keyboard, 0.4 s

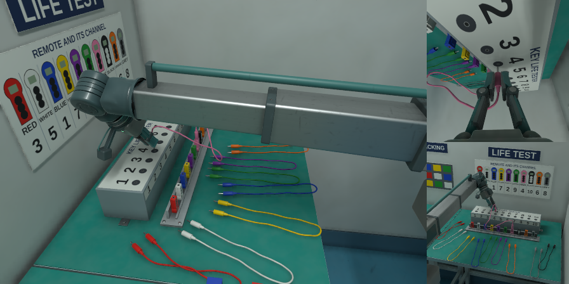R -187 401 655, 28 82 51, -88 0 48, 11. Base. Camera 538, -2 53 85, 100 4 0

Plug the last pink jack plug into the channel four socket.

> f9 x11
